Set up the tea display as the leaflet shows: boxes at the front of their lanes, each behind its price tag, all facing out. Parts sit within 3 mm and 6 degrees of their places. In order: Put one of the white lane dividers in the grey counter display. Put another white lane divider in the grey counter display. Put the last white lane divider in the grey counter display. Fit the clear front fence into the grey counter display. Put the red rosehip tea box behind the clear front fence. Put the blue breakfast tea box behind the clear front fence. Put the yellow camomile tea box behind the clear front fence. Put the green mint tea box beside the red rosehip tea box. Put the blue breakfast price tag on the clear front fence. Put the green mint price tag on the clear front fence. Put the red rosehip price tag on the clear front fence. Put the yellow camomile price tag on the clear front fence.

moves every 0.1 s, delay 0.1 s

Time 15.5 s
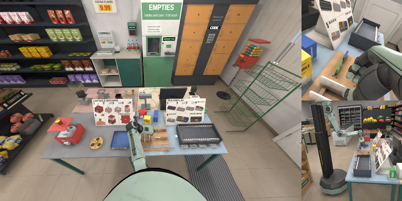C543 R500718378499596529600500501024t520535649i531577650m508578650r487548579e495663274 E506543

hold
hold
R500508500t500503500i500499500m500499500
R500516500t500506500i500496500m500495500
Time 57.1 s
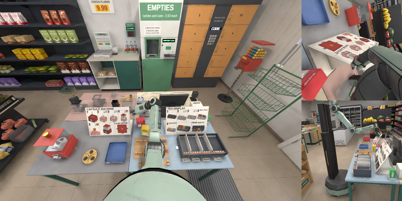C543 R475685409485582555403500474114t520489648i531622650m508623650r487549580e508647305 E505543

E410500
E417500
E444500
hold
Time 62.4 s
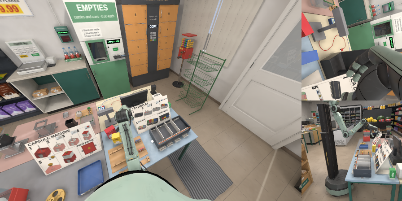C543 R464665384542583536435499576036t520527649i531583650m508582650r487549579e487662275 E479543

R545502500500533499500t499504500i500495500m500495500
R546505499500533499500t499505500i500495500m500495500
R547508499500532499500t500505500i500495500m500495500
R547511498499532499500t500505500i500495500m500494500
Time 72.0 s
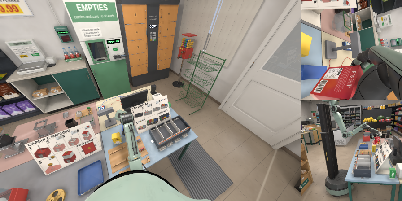C543 R451677385524583550411499545083t519505649i531607650m508607649r487552567e489663272 E479543

R541494501500532498500
R541497501500532498500
R541499501500531499500
R542502500500531499500
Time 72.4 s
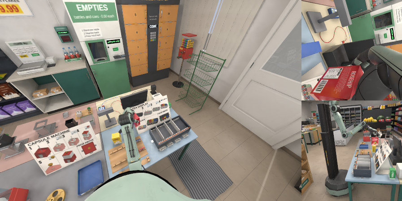C543 R471674384545583533442499582083t519505649i531607650m508607649r487552567e489664271 E479543

R543503499499532499500
R544505498499532499500
R544506498500532498500
R545509497499531498500
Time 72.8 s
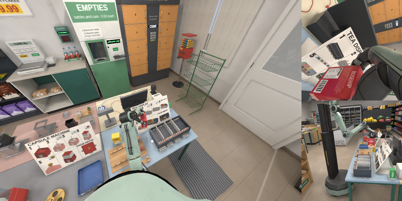C543 R490675383554583508486499599083t519505649i531607650m509607649r487552567e489662275 E479543

R545510497499531499500
R546512496499532499500
R546513495499532499500
R547515494499531499500
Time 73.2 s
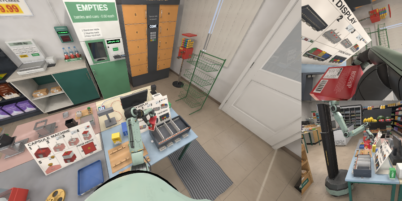C543 R510679380552583481534500594083t519505649i531607650m509607649r487552567e490659282 E479543

R547516494499531499500
R546517494499530499500
R545517494500529499500
R537515494500524499500
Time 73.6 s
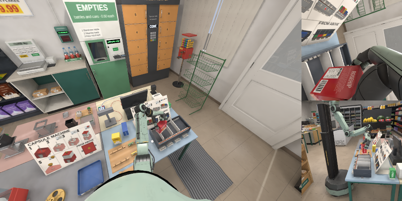C543 R529686376538583459573500568083t519505649i531607650m509607649r487552567e495655292 E479543

R525511495499516500500
R513506497499508500500
hold
hold
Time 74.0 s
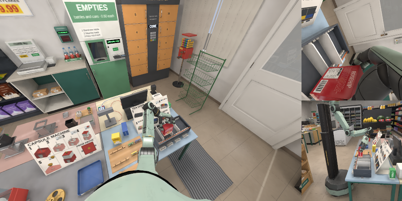C543 R541691373526583450589500546083t519505649i531607650m509607649r487552567e499651299 E479543

R499506500
R499514501
R499523501
R499528500
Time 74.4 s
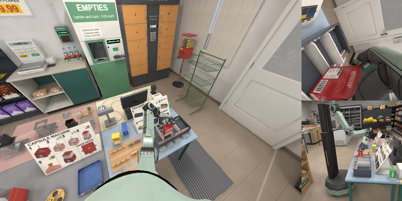C543 R541694373526583450589500546083t519505649i531607650m509607649r487552567e499651299 E479543

R500527499
R501523498
R501516498
R501510498
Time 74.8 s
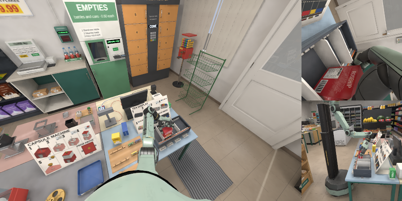C543 R541706373526582450589500546083t519505649i531607650m509607649r487552567e499651299 E479543

R501505499
R500503499t502526499m499486499
hold
hold
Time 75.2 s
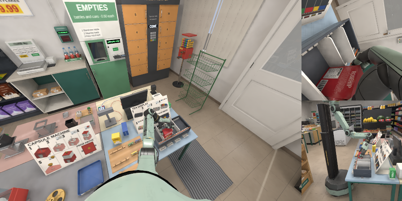C543 R541709372526582450589500546083t519505649i531607650m508607649r487552567e500651298 E479543

Rt501519499i500490500m500490499
Rt500507500i500497500m500497500
Rt500499500i500501500m500501500
R500499500
Ri500501500m500501500
R500500500500501500500t500501500i500501500m500501500
Rt500499500i500503500m500503500
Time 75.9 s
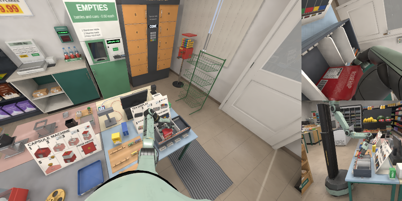C543 R541709372526583450589500546088t520502649i531608650m508608650r487552567e500651298 E479543

Rt500494500i500507500m500508500r500499503
R500498500t500490500i500509500m500510500r500499506
R500493500t500493500m500507500r500499506
R500486500t500498500r500499507
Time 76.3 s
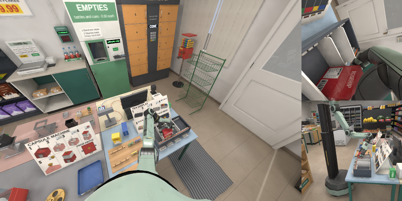C543 R541709372526583450589500546101t520496649i531616650m508616650r487551570e500651299 E479543

R500478500r500499506
R500473499i500499500r500498505
R500476500
R500483500
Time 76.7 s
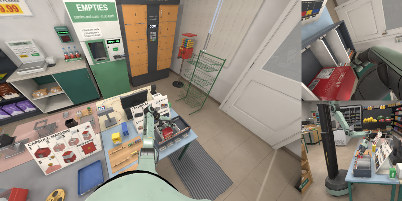C543 R541700372526583450589500546106t520494649i531619650m508619650r487549578e500651298 E479543

R500491500
R500497500
hold
hold
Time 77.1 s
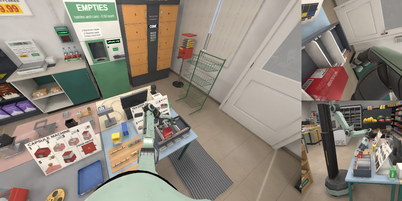C543 R541695372526583450589500546105t520494649i531618650m508619650r487548579e500651298 E479543

R491500502501500501500t500501500i500498500m500498500
R478499504503501502500t500505500i500495500m500495500
R462499506506501502500t500508500i500492500m500492500
R449499508508502503500t500510500i500490500m500490500
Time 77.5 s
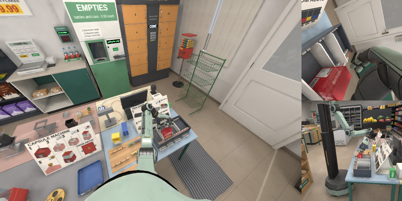C543 R534695374524585452589500545098t520497649i531614650m508615650r487548579e498651298 E479543

R441499509509503505500t500510500i500490500m500489500
R440498511509503505500t500504500i500495500m500495500
R440499511509502505500t500503500i500497500m500495500
R439499510509502505500m500499500
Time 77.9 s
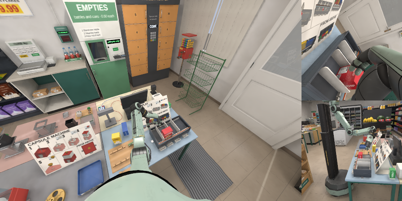C543 R509695379518592464591499542079t520507649i531604650m508605650r487548579e489650299 E479543

R439498510509503505500t500509500i500495500m500495500r500500498
R439498510509503505500t500501500i500499500m500499500r500500501
R439499510509503505500t500503500i500498500m500498500r500500501
R439499510510502505500t500497500i500502500m500501500
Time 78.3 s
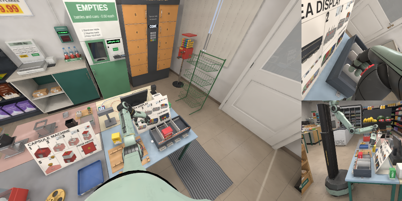C543 R482695384510597477592499538071t520511649i531601650m508602650r487548579e479647301 E479543

R440499510510502505500
R440499510509502505500
R441498510509503504500
R445499509509502504500
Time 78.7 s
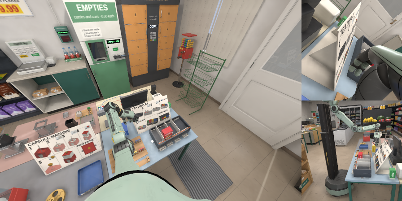C543 R455694389504599491594499535074t520510649i531602650m508602650r487548580e467641303 E479543

R458499507507501503500
R473499505505501503500
R487499503
R497500500
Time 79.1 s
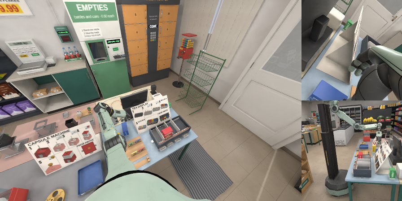C543 R438694392500600500595500532074t520509649i531602650m508602650r487548580e458634306 E479543

hold
hold
hold
R500505500e500504500
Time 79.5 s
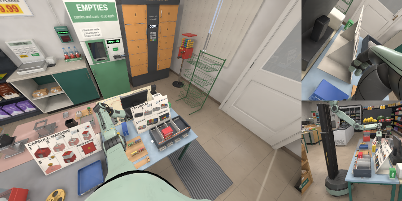C543 R438694392500600500595500533074t520509649i531602650m508602650r487548580e457633306 E479543

R500512500e500512500
R500520500e500519500
R500525500e500521500
R500525500e500520500
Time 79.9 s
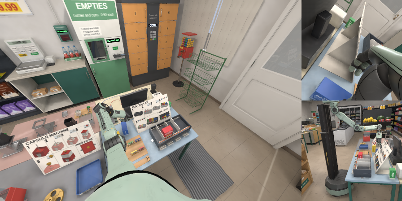C543 R438695392500600500595500533074t520509649i531602650m508602650r487548580e457632306 E479543

R500522500e500519500
R500518500e500519500
R500518500e500520500
R500516500e500521500
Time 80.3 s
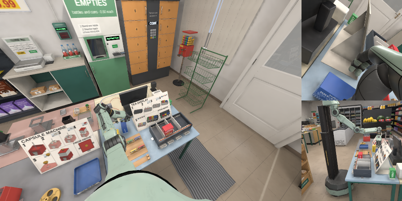C543 R438696392500600500595500533074t520509649i531602650m508602650r487548580e457632306 E479543

R500511500e500518500
hold
hold
hold
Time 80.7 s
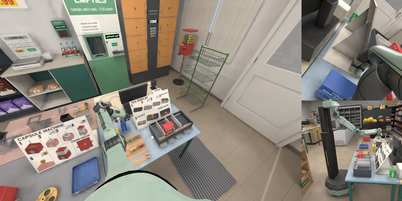C543 R438694392500600500595500533074t520509649i531602650m508602650r487548580e457634306 E479543

hold
hold
R500508500t500502500i500497500m500497500
R500514501t500504500i500495500m500495500
R500516501m500495500
